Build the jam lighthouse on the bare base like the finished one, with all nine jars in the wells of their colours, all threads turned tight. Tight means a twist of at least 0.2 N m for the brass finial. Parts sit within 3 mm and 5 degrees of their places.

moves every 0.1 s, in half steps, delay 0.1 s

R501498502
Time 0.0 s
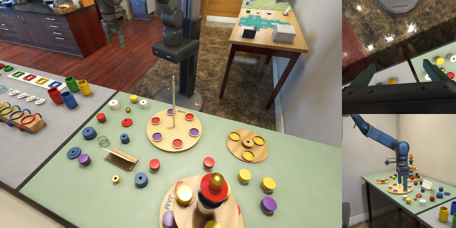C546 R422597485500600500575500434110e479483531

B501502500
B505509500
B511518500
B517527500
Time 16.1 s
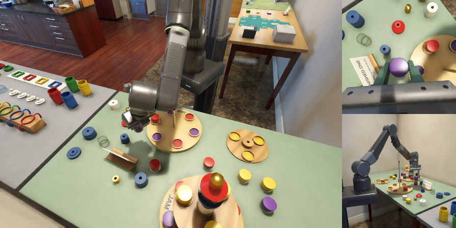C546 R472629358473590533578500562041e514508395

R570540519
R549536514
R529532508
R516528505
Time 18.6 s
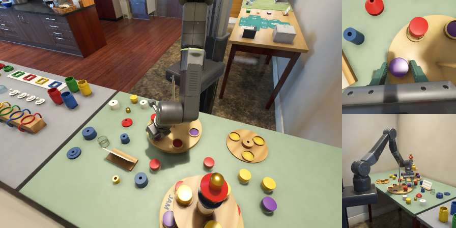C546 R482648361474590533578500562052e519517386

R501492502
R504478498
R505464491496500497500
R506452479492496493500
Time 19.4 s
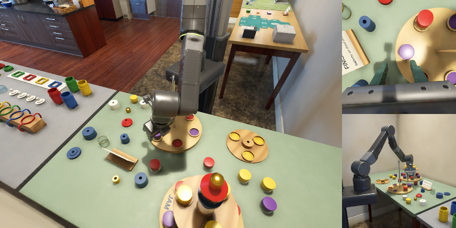C546 R483637345484597517573500568057e518511391

R495506404475486477500
R498512423480490483500
R500516446487492486500
R499522467491494491500
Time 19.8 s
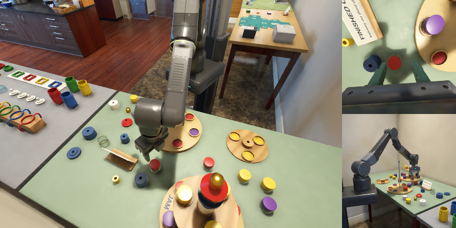C546 R483639327497600503567500574057e514517387

R497522486493498495500
R498512496496500497500
hold
hold
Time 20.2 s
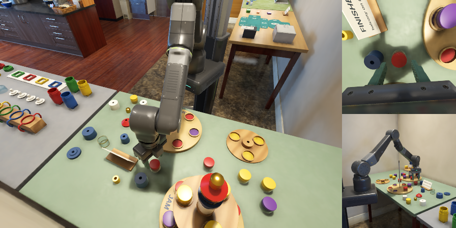C546 R482643325500600500566500575057e512520385

R501518502
R501538502
R501544502
R499534503
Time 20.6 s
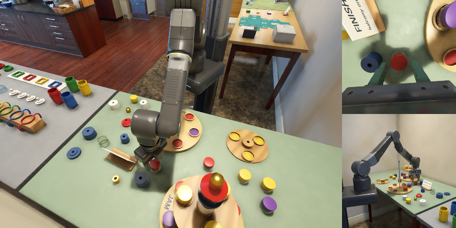C546 R482649325500600500566500575057e512524382

R499526503
R500520504500500500473
R502510504
R501502502
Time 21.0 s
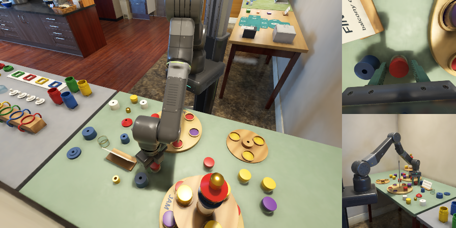C546 R482654325500600501566500575057e511527381

hold
hold
hold
R499494503
R499480503
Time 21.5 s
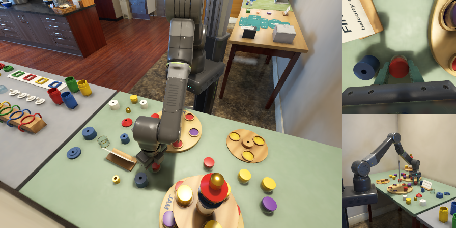C546 R482654325500600500566500575041e511527381

R502460504498496501500
R510440511498488501500
R520428523500478500500
R541434547502468499500
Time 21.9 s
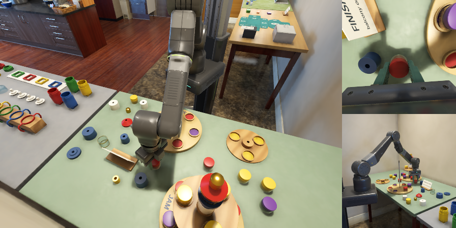C546 R484643327500600500560500580041e514518386

R562450567500460500500
R572472578500458500500
R569490577502460499500
R559504565502468499500
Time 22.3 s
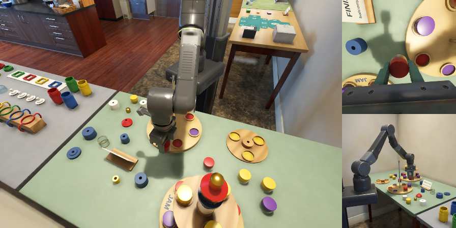C546 R497636340500600500537500593041e522505396

R547512550500476500500
R530518534500484500500
R518520522500490500500
R508514512
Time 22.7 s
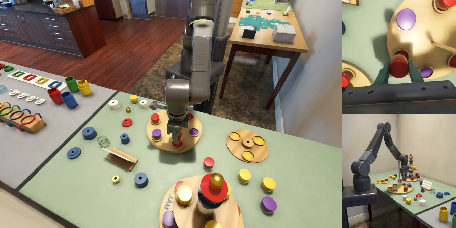C546 R505639350499600500521500598041e526504397

hold
hold
hold
R498514501
R498530501
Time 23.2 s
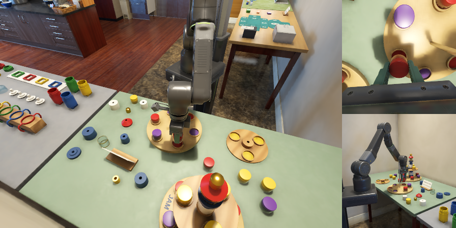C546 R506641350499600500520500598041e526505396

R499534503
R499526503
R499520503
R499514503
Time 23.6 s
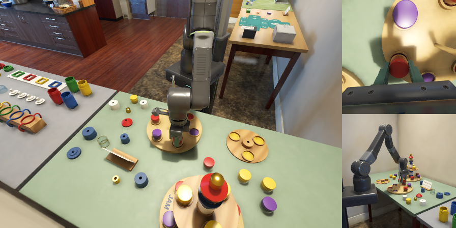C546 R506648350500600500520500598041e526509392

hold
R499500503
hold
hold
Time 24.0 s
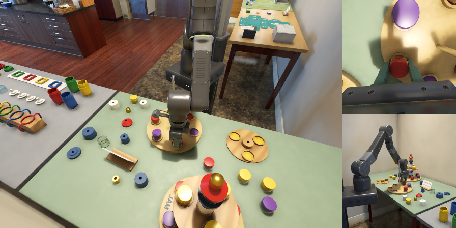C546 R506649350500600500520500598041e525510391

R501498502499500498511
hold
R499498503500500500500
hold
R502496504
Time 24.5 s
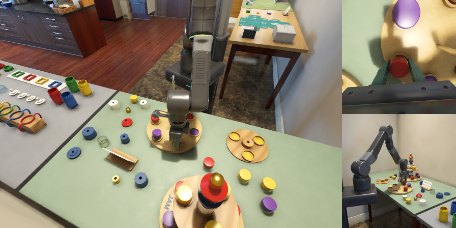C546 R506649350500600500520500598052e525510391

R502482504
R503462501500498500500
R513448489499492503500
R529444472500484504505
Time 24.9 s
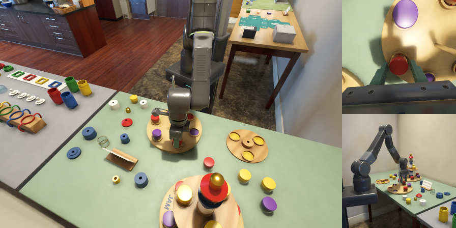C546 R506644350500600500519500598052e527506395

R554452451502474508500
R571462432501466511500
R581476425499462512500
R583484424497458513500
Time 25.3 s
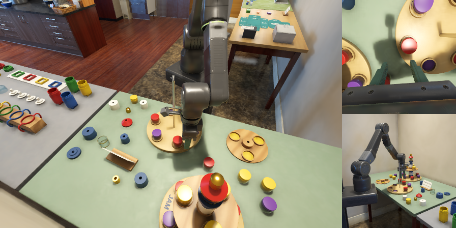C546 R519635338493600500498500600054e537506395

R580490427497456513500
R575496430497458513500
R571500432495458513500
R570502430493458512500
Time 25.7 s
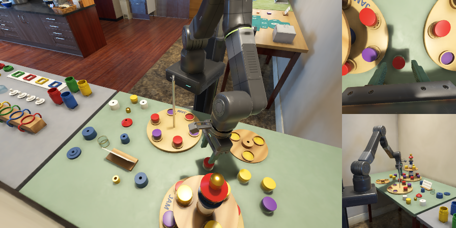C546 R535634322484599495467499594057e549512391

R565502428492458511500
R559502424492458511500
R553502418492456511500
R551504413491456509500
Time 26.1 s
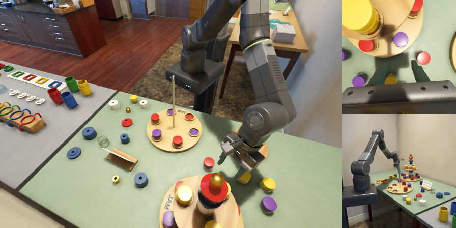C546 R551635303478596483436499577057e557521386

R545504406488458508500
R544504400488458508500
R542506399488460508500
R537510404489464505500
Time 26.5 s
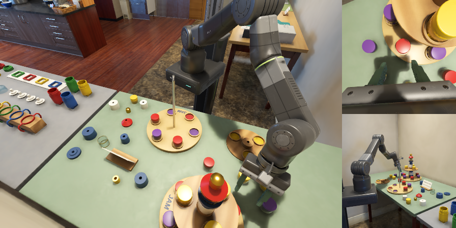C546 R560636285479593471417499556057e562535379

R529512419490472503500
R521516438492480502500
R514520460494486501500
R507522479496492500500
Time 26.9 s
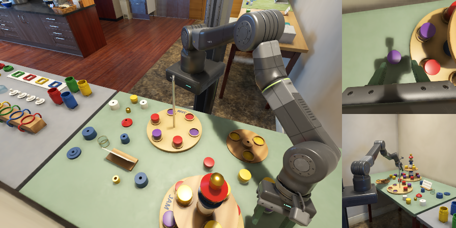C546 R566639268483591462408499539057e564548373

R503512492497496499500
hold
hold
hold
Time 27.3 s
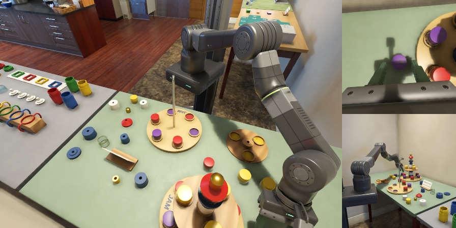C546 R566642266485591461407500537057e564550373

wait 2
R498518496
R496536493
R496542493
R496532493
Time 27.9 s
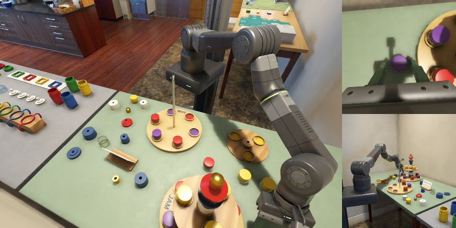C546 R566647265485591461407500537057e564556371

R498526496
R499518498500500500473
R498508501
hold
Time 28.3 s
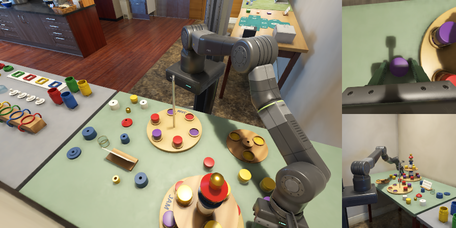C546 R565653264484591461407500537057e564561370

hold
R501498502
hold
hold
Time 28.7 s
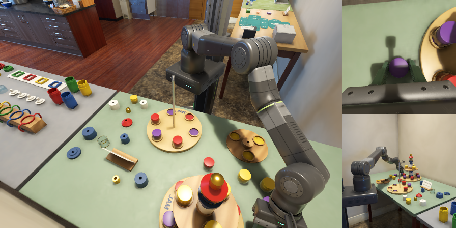C546 R565653264485591461407500537041e564561370

hold
R500494504
R500478504
R500458504498502501500
R500436518498512501500
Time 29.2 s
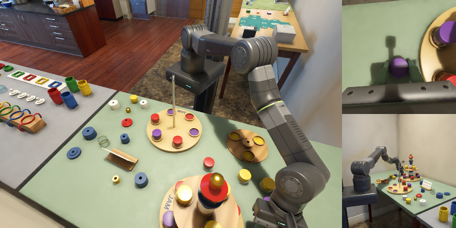C546 R565650264484591461407500537041e564558370

R500426540500522500500
R498432577500532500500
R496452609500540500500
R496472623500544500500
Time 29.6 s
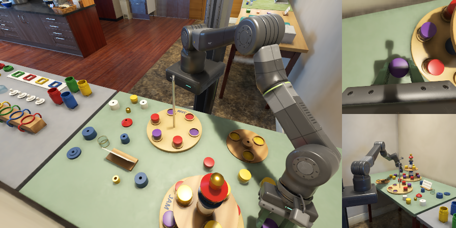C546 R565636279476590465418501557041e566538378

R491488622503546501500
R485498619503548501500
R478498613500548500500
R468500607500548500500
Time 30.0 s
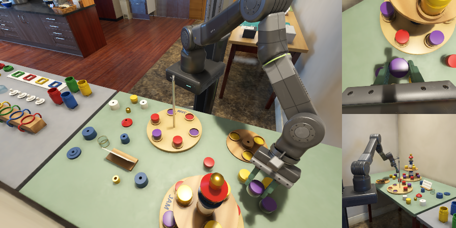C546 R563635301467591474438500579041e567523388

R456500602502548499500
R445502596502548499500
R438502591501548502500
R436502592501548502500
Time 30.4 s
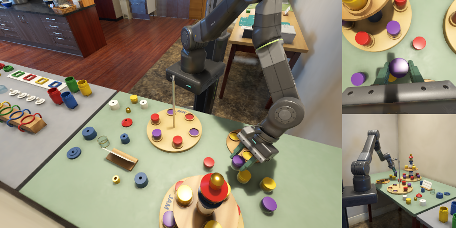C546 R551635324459591488473501596041e564515393

R438500595502548499500
R435498599502548499500
R437498602500548500500
R438500604501544502500
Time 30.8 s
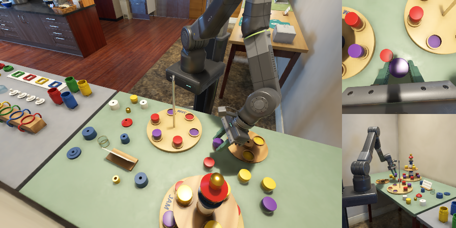C546 R539635342458591502504500600041e558508397

R439502602500540500500
R448504586500532500500
R460510564502524499500
R475518544503516501500
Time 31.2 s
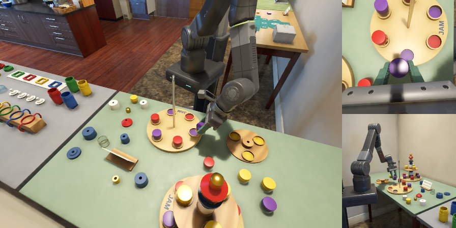C546 R527636361460591512531501595041e552504400

R484522526500510500500
R493514512500504500500
hold
hold
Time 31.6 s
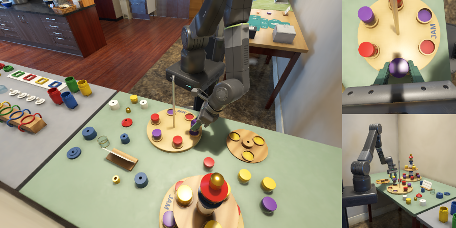C546 R524640366461591516537500593041e551505398

hold
R499514503
R499530503
R499534503
R499528503
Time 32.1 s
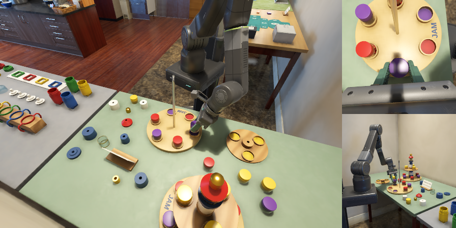C546 R524644366461591516537500593041e552508395

R501520502
R501514502
R500508500
R498502501
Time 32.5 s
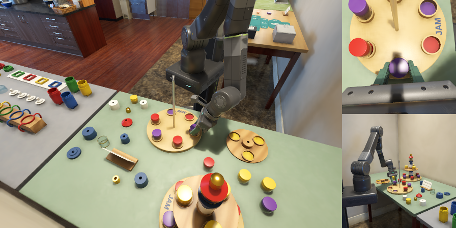C546 R525648366461591516537500593041e553511393

hold
hold
R499500503500500500511
hold
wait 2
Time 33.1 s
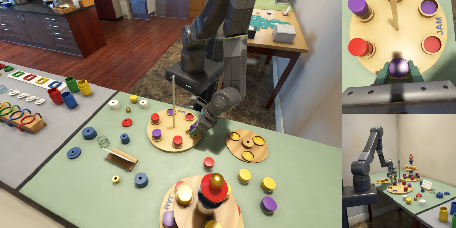C546 R524648366461591516537500593046e552511393

R501496502
R504480500
R509462496
R513452480
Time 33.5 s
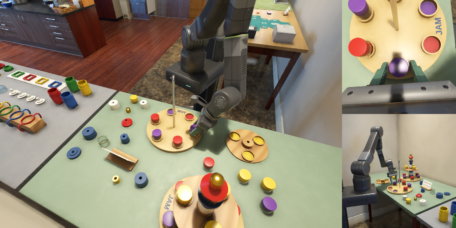C546 R525645366461591516537500593052e553508395

R518454460500500500505
R525470423
R530490394
R530500385
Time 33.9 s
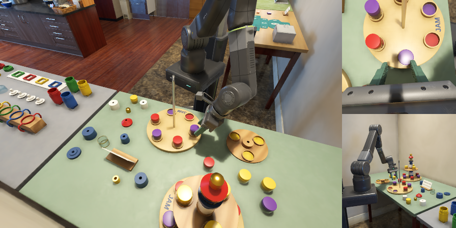C546 R530638353461591516537500593052e554510394

R527502391
R522504409
R517508431
R513514454
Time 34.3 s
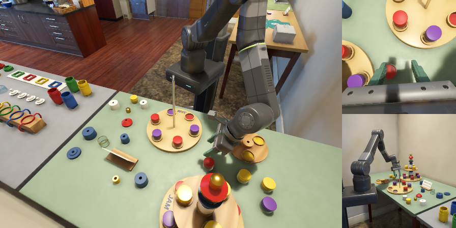C546 R536640330461590516537499593057e556521385

R508516471
R503512487
hold
hold
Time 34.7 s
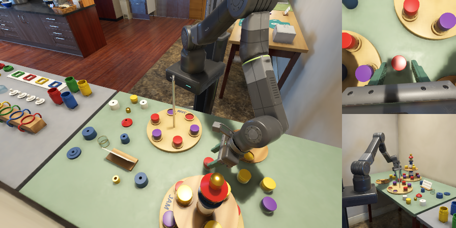C546 R537642326461591516537500593057e557525383

hold
R497516504
R495536504
R494542505
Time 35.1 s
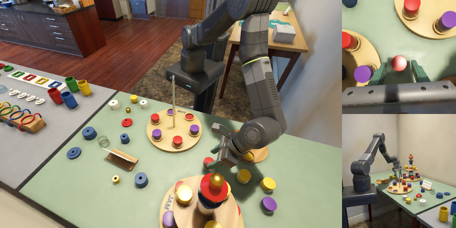C546 R536646326461591516537500593057e557527381

R493534504
R494526505
R495518504498500501473
R497510504
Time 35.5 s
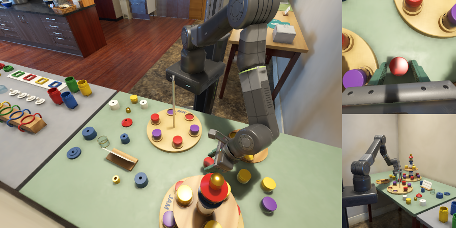C546 R535652326460591516537500593057e557531379

hold
hold
hold
hold
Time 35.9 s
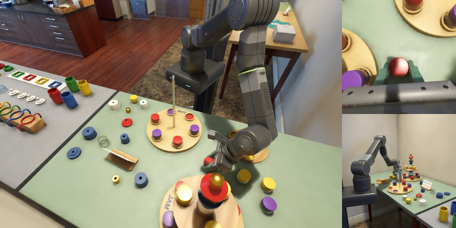C546 R535653327460590515537500593041e557531379

R501494502
R499480503
R500464504
R496446515
R494436529
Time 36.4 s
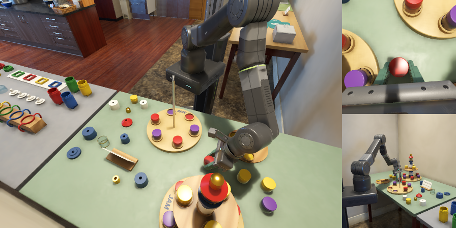C546 R535648327460590515537500593041e556526382

R489434559
R482440587
R480450604
R478462609502502499500
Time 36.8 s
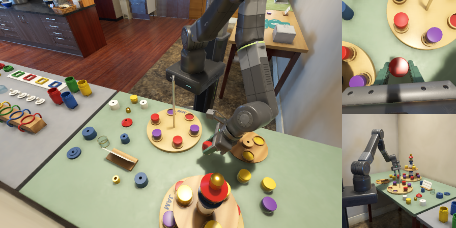C546 R531634344460591515537501593041e553510394

R478474613502508499500
R477480616500518500500
R476486619500528500500
R475494617502534499500
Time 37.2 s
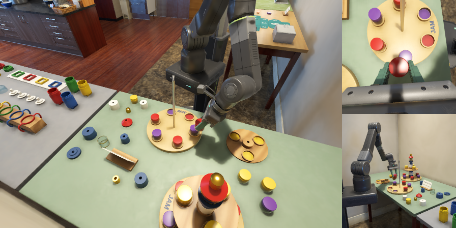C546 R527630365462591518545501589041e550499406

R477504607502534499500
R480516595501530502500
R486528571501520502500
R490536547500512500500
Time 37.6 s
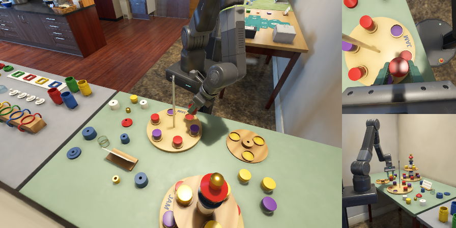C546 R523632387467591527564501577041e548496409

R494536523
R496530511
R499518503
hold
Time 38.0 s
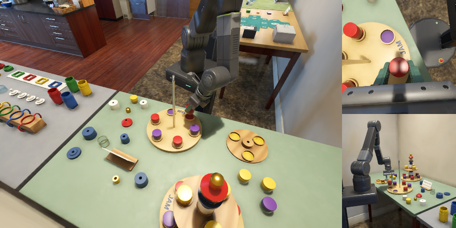C546 R521639391468591528567500575041e548500404

hold
hold
R501516502
R500530500
R500534500
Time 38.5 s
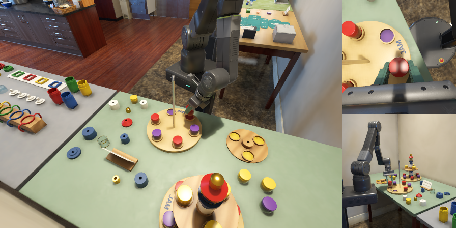C546 R522643391468591528566500575041e549502401

R498528501
R499520503
R499514503
R501508502
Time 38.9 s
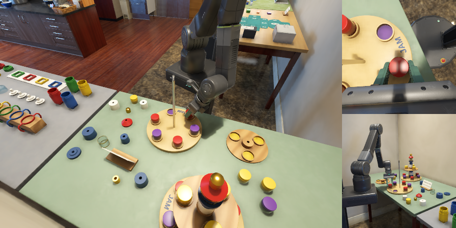C546 R522648391468591528567500575041e550506397

hold
hold
R498498501
hold
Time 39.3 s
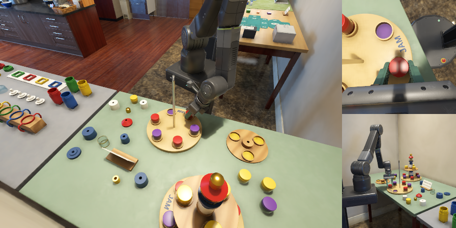C546 R522648391468591528566500575041e550507396

hold
R499500503500500500511
hold
hold
hold
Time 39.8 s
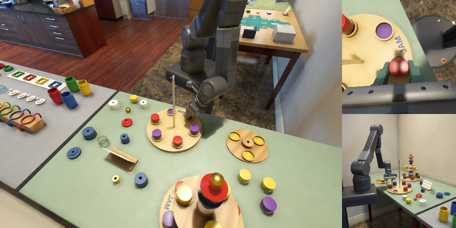C546 R521649391468591528566500575052e550507396

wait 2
R502488499
R505472497
R510458488500496500500
R515450477503488501500
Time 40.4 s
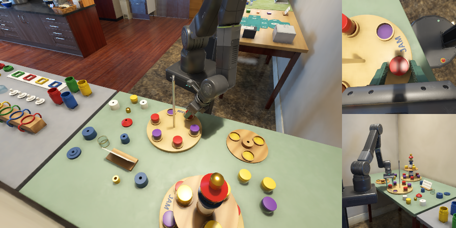C546 R522645390468591528566500575052e550503400

R529456455504480503505
R546472422503472505500
R556486401504464507500
R560494395504460509500
